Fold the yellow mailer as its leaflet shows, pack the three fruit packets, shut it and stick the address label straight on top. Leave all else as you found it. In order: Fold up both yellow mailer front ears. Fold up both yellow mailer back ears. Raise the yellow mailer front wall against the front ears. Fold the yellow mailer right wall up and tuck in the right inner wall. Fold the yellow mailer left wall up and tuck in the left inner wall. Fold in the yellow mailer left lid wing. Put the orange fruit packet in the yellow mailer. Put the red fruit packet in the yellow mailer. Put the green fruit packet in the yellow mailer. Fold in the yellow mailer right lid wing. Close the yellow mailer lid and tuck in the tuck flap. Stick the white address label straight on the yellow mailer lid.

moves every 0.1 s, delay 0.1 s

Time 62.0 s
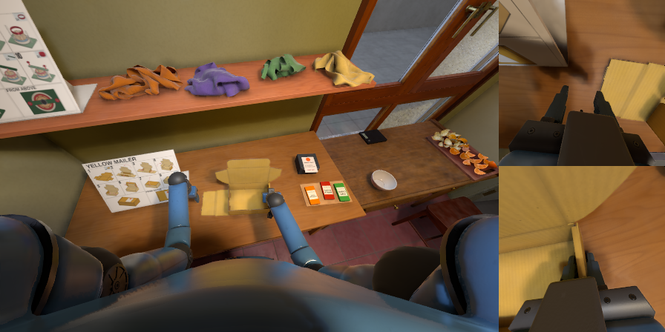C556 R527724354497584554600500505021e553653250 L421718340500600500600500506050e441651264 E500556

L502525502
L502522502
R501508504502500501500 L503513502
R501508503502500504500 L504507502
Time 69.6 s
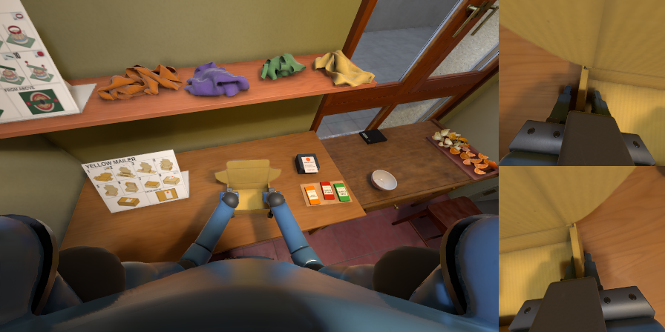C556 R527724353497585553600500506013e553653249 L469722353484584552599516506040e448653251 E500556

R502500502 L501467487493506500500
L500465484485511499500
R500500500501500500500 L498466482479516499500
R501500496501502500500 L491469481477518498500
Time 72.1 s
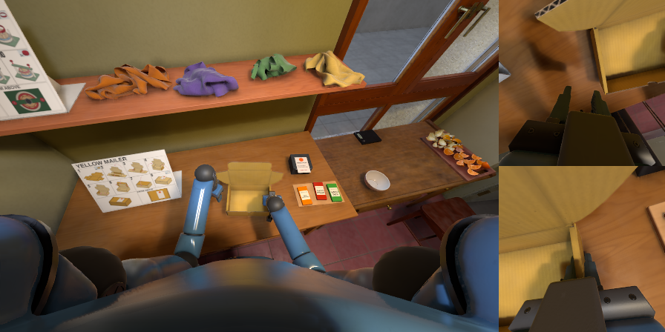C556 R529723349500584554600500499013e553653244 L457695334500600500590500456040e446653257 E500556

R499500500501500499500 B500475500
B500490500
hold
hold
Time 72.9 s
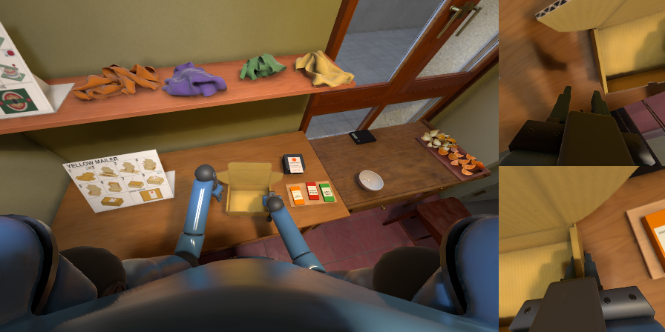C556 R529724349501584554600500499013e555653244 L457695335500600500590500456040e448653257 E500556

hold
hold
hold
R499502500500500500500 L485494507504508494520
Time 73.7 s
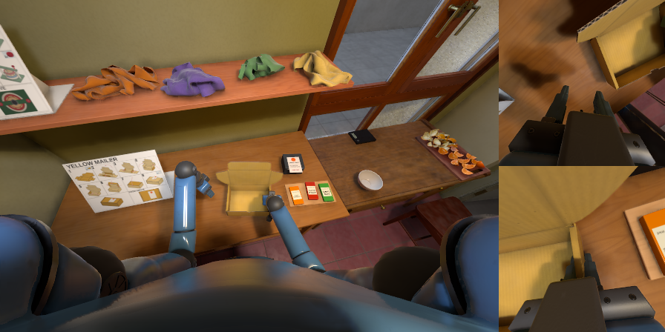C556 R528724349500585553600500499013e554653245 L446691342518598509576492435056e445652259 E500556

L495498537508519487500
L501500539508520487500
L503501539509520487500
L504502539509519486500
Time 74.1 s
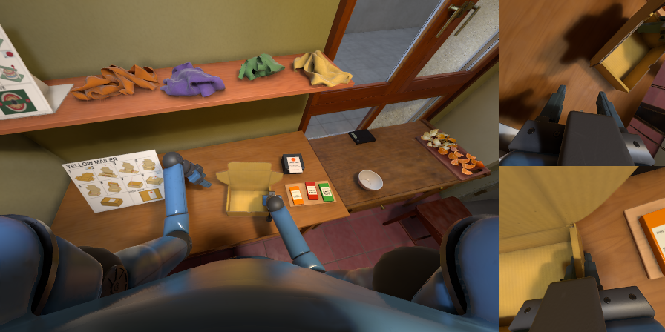C556 R528724349500585553600500499013e554653245 L444690358541591511551488415060e440649272 E500556

L505502539508519486500
L511501535508519487500
L519500528509519487500
L530500515509519487500
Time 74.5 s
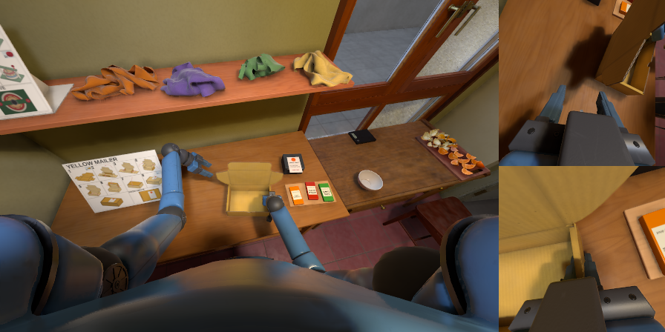C556 R528724349500584554600500499013e554653245 L448690374562578507521492403060e434640291 E500556

L534500501508518488500
L521501488505511492500
L505500479
L501500475
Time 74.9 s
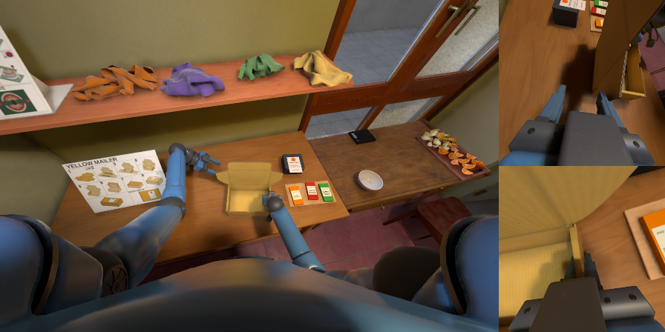C556 R528724349500584554600500499013e554653245 L458690372573568500499500400060e433636297 E500556

L505500475
L512501478
L518501481
L522501485
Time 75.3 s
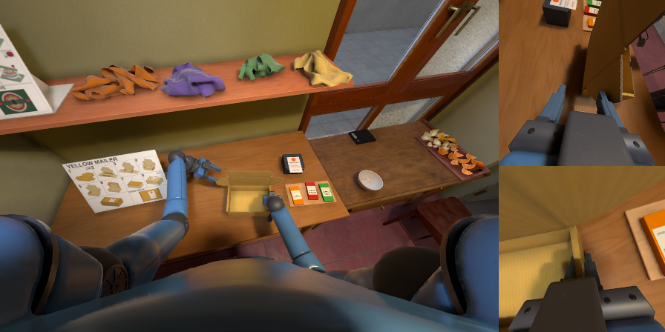C556 R528724349499584554600500501013e554653245 L462690362573568500500500400060e436643286 E500556

L526501489
L531501497
L533501502
L522501503
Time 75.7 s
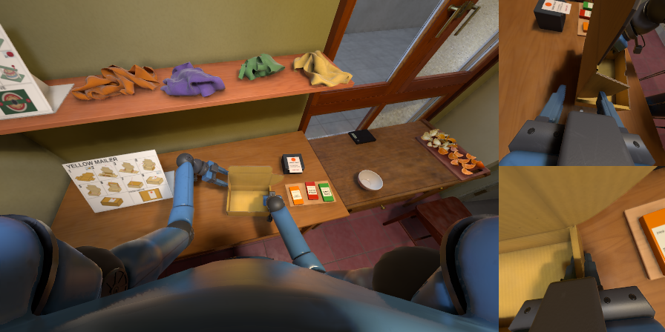C556 R528724349500584554600501499013e554653245 L473690359573568500499500400060e440646280 E500556

L508500502500500500500
hold
hold
L503500502500500500460
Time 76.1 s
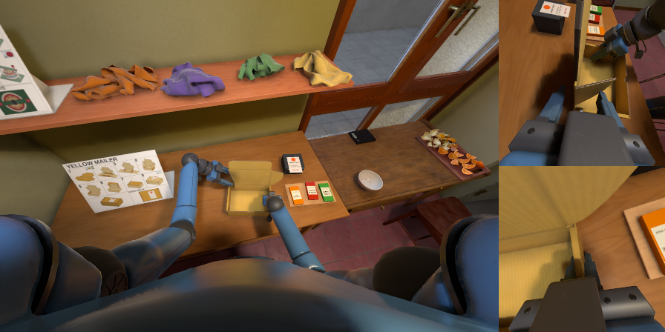C556 R528724349501584554600500499013e554653245 L476690359573568499499500400060e442646280 E500556

L504500503500500500460
L503501503500499500460
hold
hold
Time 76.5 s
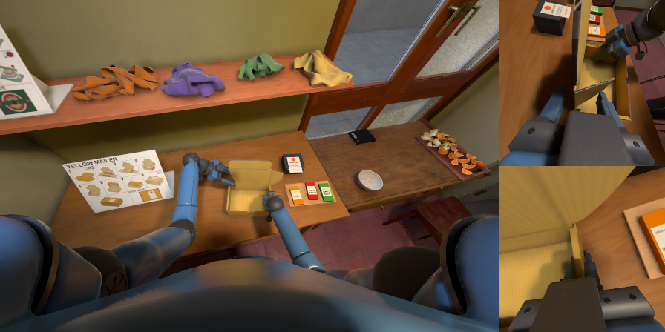C556 R528724349501584554600500499013e554653245 L477690360573568500499500400055e442646281 E500556

L501500501500500500460
L501500501500500500490
L500500500500500500490
L500500500500500500492
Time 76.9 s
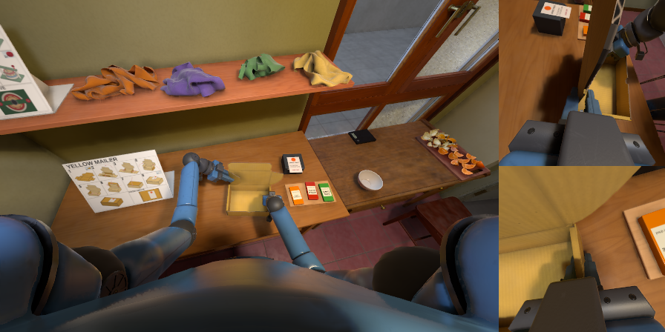C556 R528724349501584554600500499013e554653245 L478690360573568500499500400010e442646281 E500556

L500500501500500500495
L500501501500500500493
hold
hold
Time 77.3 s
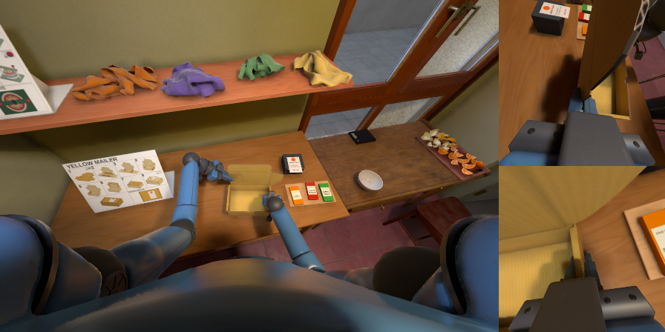C556 R528724349501584554600500499013e554653245 L477690360573568499498500400007e442646281 E500556

hold
hold
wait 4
L500501502500499500540
L499501502500499500540
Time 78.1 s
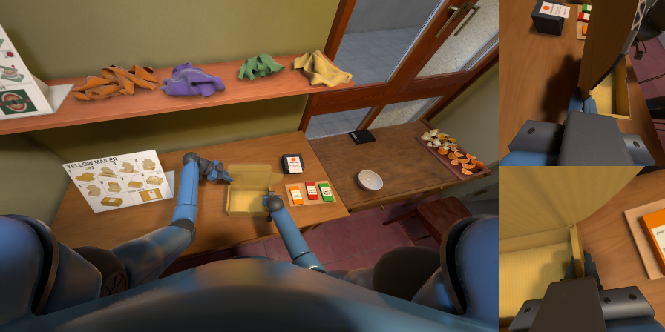C556 R528724349500584554600500500013e554653245 L477690360573568499498500400007e442646281 E500556

L497501501501499500540
L492501501501499500540
L477500501500499500540
L463500500500499500528
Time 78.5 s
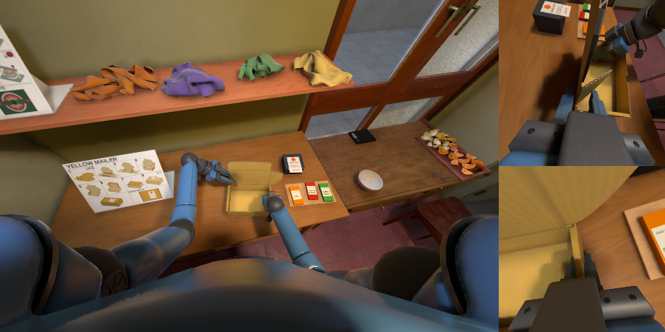C556 R528724349500584554600500499013e554653245 L474690360573568499499500400039e442646281 E500556

L461502490500500503500
L468504477500500507500
L480506465500500512500
L492508459500500515500
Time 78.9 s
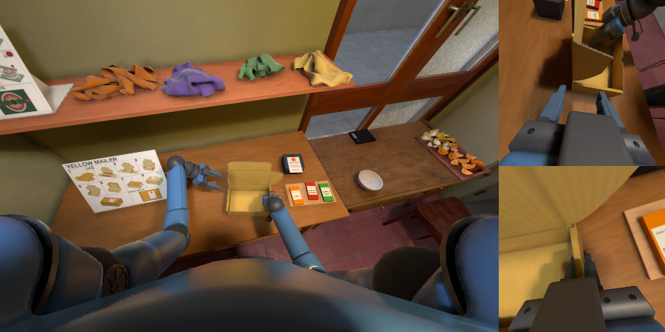C556 R528724349501584554600500499013e555653244 L459691352568573500500500400060e438647277 E500556

L504514461500500516500
L512522467500501517500
L520528481499501517500
L525530494499500515500
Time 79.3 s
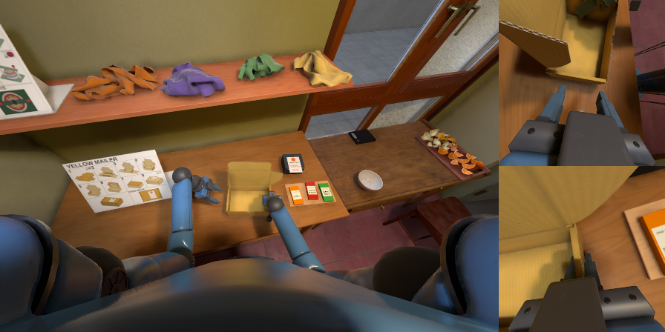C556 R528724349500584554600500499013e554653245 L461699337548588500499500400060e443652260 E500556

L518520500500500509500
hold
hold
hold
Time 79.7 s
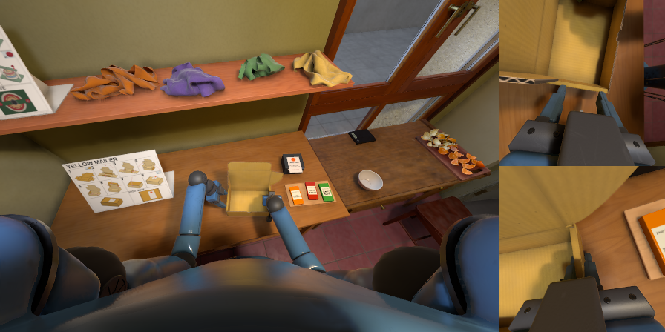C556 R528724349500584554600500499013e554653245 L467706336537593500499500400060e446653257 E500556

L500500500
R500504500500500500540 L500500500500500500520
R500502500500500500540
R500500500500500500540
R500499501500500500540
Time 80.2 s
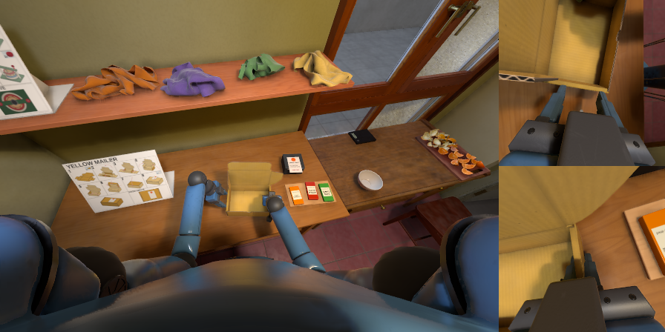C556 R528724349500584554600500499013e554653245 L467706336537593500499500400062e446653256 E500556

R500494500500500500540 L500501500
R500479495500500500540 L500506500
R499462490500500500535 L500510499
R500454488499498500500 L500512499
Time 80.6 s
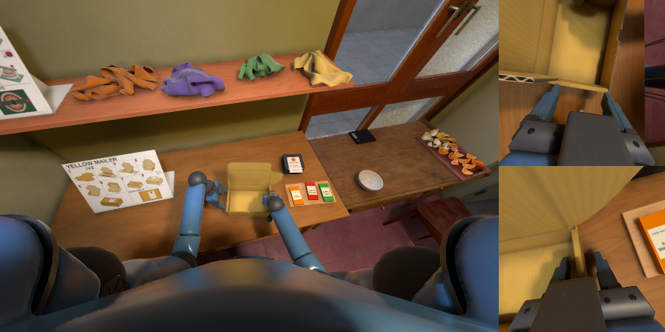C556 R528719348500584554600500499053e555653242 L467707336538593500499500400080e446653256 E500556

R504455488497497500500 L499512499500499500500
R519469495495496499500 L499507499
R535485503494496499500
R544497509495496500500
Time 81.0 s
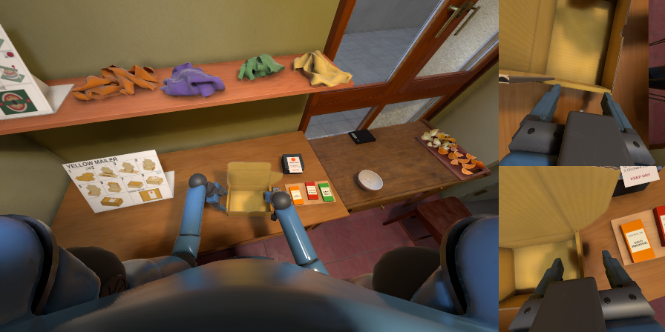C556 R532702344499586551600499504075e556653238 L467710336538592500500500400079e446653257 E500556

R547504511495495500500
R547507510495495499500
R546510509495496499500
R542519506494496499500
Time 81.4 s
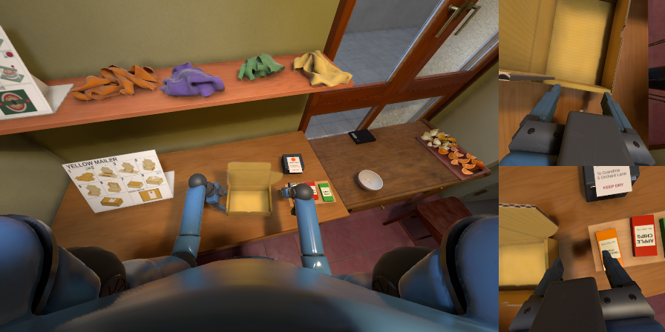C556 R552702348495590544599500511075e553653242 L467710336539592500500500400079e445653256 E500556

R535525504495496499500
R520517501497497499500
R506506500
hold
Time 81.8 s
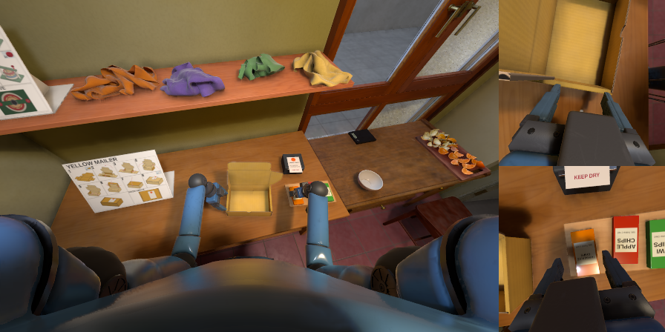C556 R566710349493593537599501517075e554653249 L467710336539592500500500400079e445653256 E500556

hold
R502515503500502500500
R504530506
R503530505
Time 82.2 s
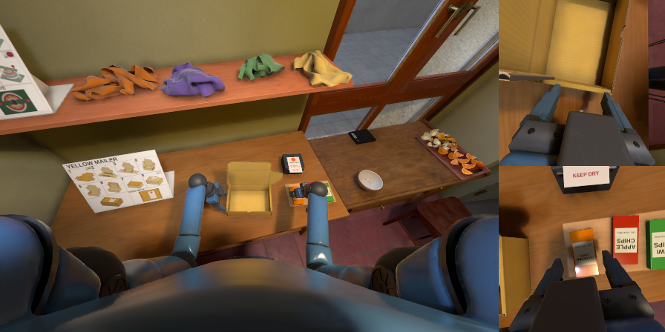C556 R567713350494593537599500516075e554653250 L467710336539592500500500400079e446653257 E500556

R500521504500501499500
R499511502
hold
hold
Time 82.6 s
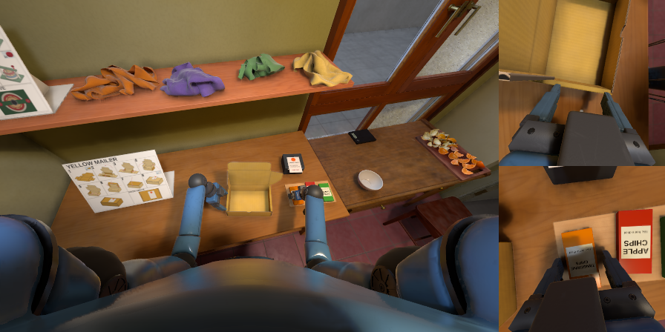C556 R567723351495593537599500515075e555653253 L467710336539592500500500400079e445653256 E500556

hold
R500500501500500500497
R500500501500500500496
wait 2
R500500500500500500497
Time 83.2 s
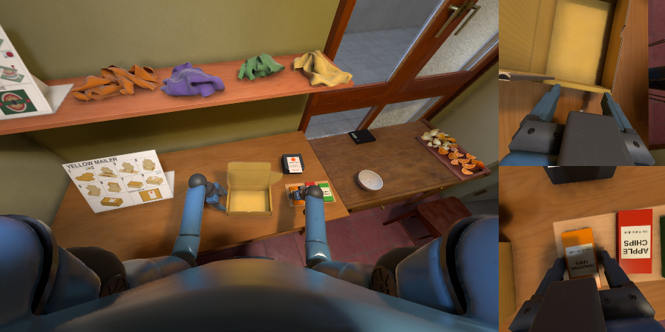C556 R567723351495593537599500515071e555653253 L467710336539592500500500400079e445653256 E500556

hold
R499500501500500500497
R499500501
R500500500500500500497
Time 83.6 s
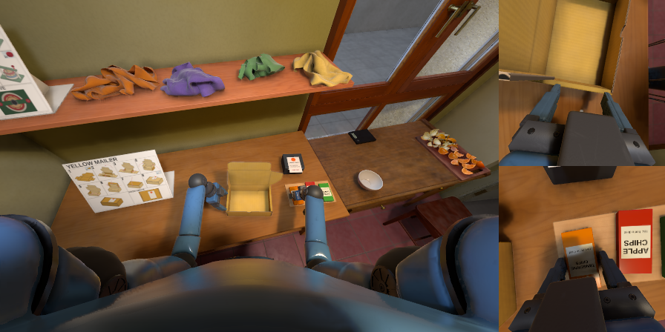C556 R567723351495593537599500515065e555653252 L467710336539592500500500400079e445653256 E500556

R500501500
R500501501500500500497
R500500501
R500500501500500500497
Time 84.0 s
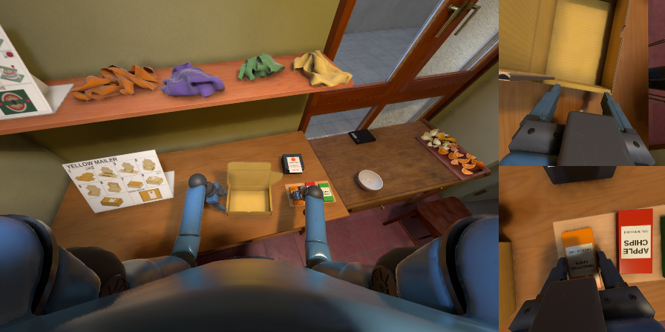C556 R567723351495593538599500515059e555653252 L467710336539592500500500400079e445653256 E500556

hold
R499500500499500500497
hold
R500500501500500500500
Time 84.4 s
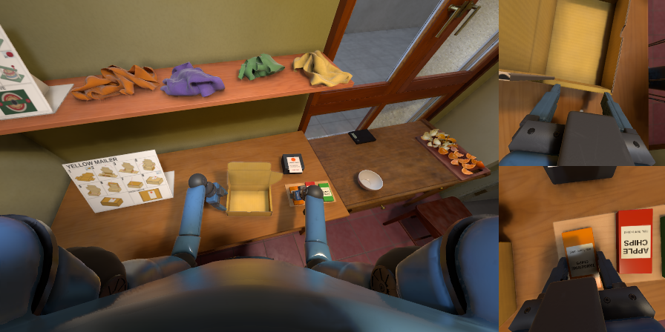C556 R567723351495593537599500515056e555653253 L467710336539592500500500400079e445653256 E500556

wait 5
R500500501
hold
hold
R500477501
R499453501
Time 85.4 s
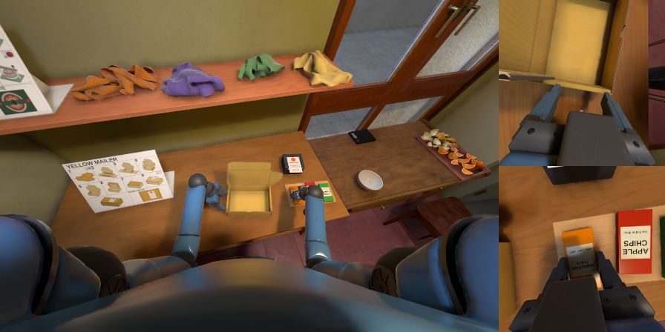C556 R567722351495593537599500515055e555653253 L467710336539592500500500400079e445653256 E500556

R494446499
R487451498500501500500
R470467497500503500500
R454484495499503500500
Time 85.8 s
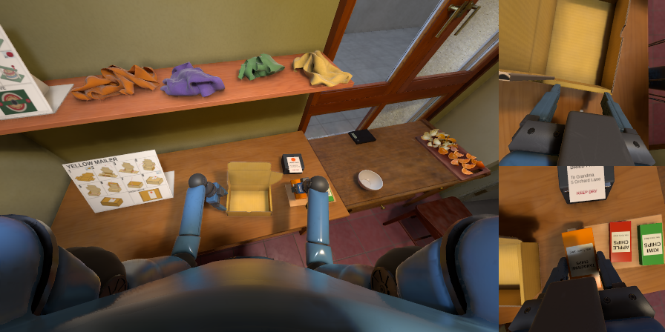C556 R563700351496592538599499513055e554653250 L467710336538592500500500400079e445653257 E500556

R446495494499503500500
R445499494500503501500
R445500493500503501500
R444500493500502501500
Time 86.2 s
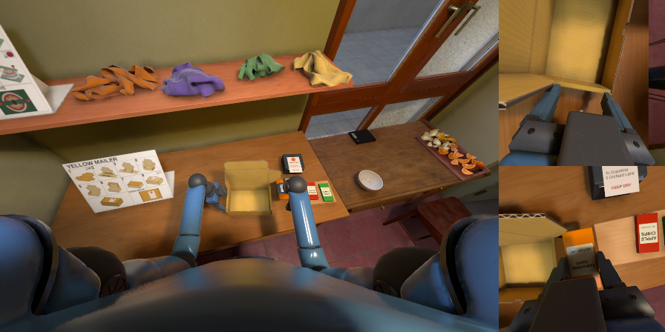C556 R541698347498593537600499508055e554653247 L467710336538592500500500400079e446653256 E500556

R444499493500502501500
R436503491499501503500
R443501494500502501500
R445501493500502501500
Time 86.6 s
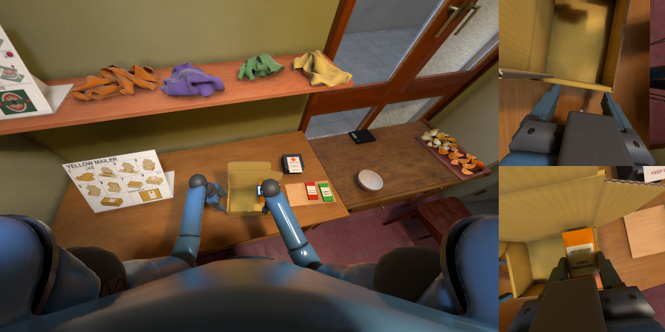C556 R516697344500593538600499503055e552653250 L467711336538593501500501400079e445653256 E500556

R446501493500502501500
R449506494500502501500
R463524496
R479542499
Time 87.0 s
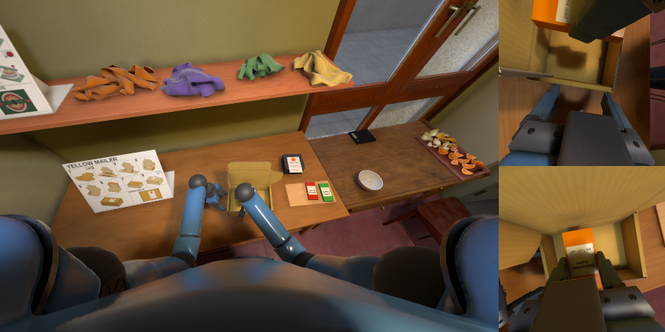C556 R493700341500592538600500500055e545652257 L467711336538593501500501400079e446653256 E500556

R491552502
R498551503
R501538502
R502523501
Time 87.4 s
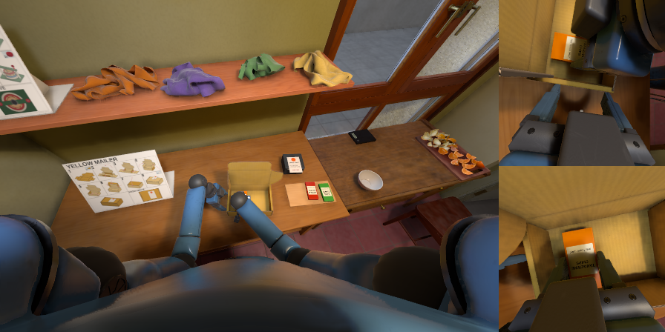C556 R489721341500593538600500500055e541651260 L467711336538593501500501400079e446653256 E500556

R501510501
R501503500
hold
hold
R501501501499500500514
